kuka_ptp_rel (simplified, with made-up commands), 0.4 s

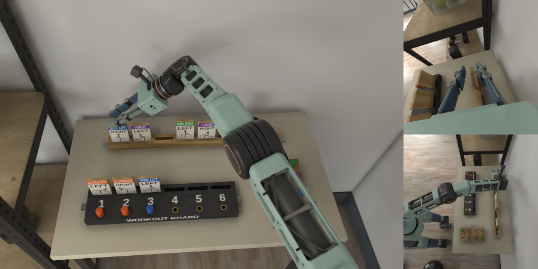R joints -24 75 -11 38 -112 -64 -98, 680 460 962, 0 78 -62, 100 0 -1, 32. Torso joints 396. Base. Camera 8 281 1757, 60 -8 -80, -8 -100 3

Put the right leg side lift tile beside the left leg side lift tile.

PTP_REL {A1 0.25, A2 2.27, A3 0.39, A4 -0.71, A5 0.83, A6 0.91, A7 -1.84}
GRIP(21.5)
